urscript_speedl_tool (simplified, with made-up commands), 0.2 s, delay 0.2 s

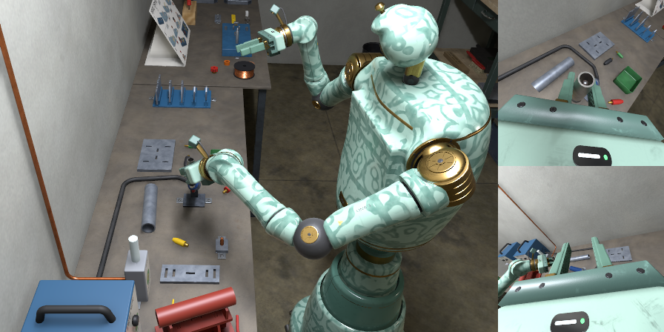R 13 635 1374, -92 23 -32, -28 21 94, 40. L -128 873 1079, -53 57 63, 76 -1 65, 24. Base. Camera 1067, 3 62 78, 100 -5 0

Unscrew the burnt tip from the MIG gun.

right: speedl(in_tool([-0.093, -0.089, 0.137, -0.46, -0.55, 1.43]), a=5)
right: rq_move(163)
left: speedl(in_tool([0.144, -0.005, -0.111, 0.04, 0.00, -0.02]), a=5)
left: rq_move(222)
set_base([0.000, 0.000, 0.00])
